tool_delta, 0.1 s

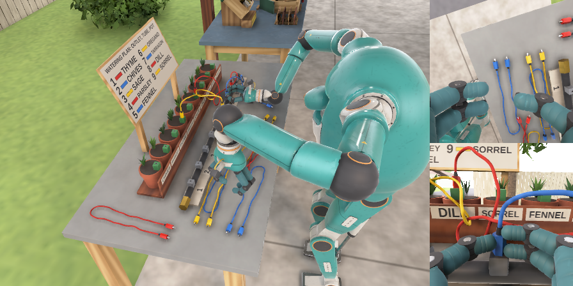R -17 866 1388, -97 -2 26, 26 -7 96, 6, tips 0 -14 131, 12 8 131, -12 10 131. L -15 702 634, -3 100 0, -82 -2 57, 26, tips 0 22 129, 12 -21 130, -12 -21 130. Base. Camera 933, -5 65 76, 100 8 0

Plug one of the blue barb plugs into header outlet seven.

R496500500500498500494t500520485i500485490m500483490 L500502499t500500500i500500500m500500500 B500500500
